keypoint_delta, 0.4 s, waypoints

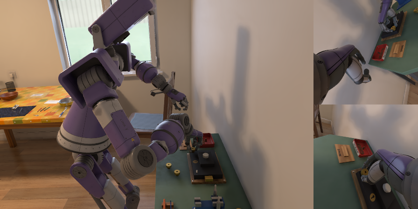R 135 630 934, 0 100 0, 74 0 67, 17, tips 14 31 123, 24 63 125, 6 64 125, -10 40 63. L 118 549 1209, 34 94 6, -71 22 67, 10, tips 18 -29 107, 18 -64 108, 6 -44 74, -10 -41 66. Base. Camera 686, -2 38 92, 100 6 0

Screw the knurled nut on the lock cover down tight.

R500499501509500529494499472t506522492i498489496m500488495r500501495 L500500500t500501500i500500500m500500500r500500499 B500500500
